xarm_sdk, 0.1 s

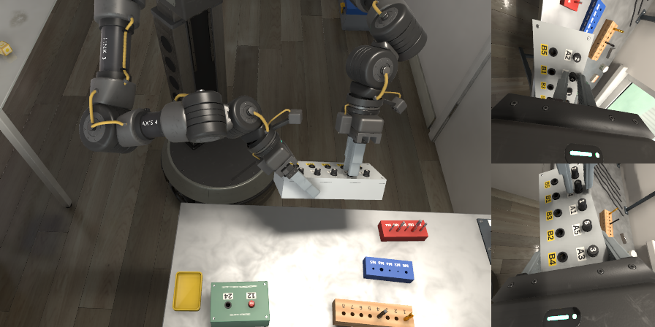R 627 -243 159, 71 30 -63, 69 -47 55, 90. L 681 -172 201, 36 -43 -83, 68 -49 55, 19. Camera 868 -644 898, -41 38 -83, 68 74 0
right.set_servo_cartesian([626.7, -243.1, 158.5, 138.9, -32.6, 81.1])
right.set_gripper_position(695)
left.set_servo_cartesian([681.5, -172.2, 201.2, 146.6, 6.8, 49.8])
left.set_gripper_position(144)

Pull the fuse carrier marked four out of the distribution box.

right.set_servo_cartesian([626.1, -242.9, 160.1, 138.6, -33.0, 81.3])
right.set_gripper_position(617)
left.set_servo_cartesian([681.4, -172.2, 202.2, 147.3, -10.5, 24.0])
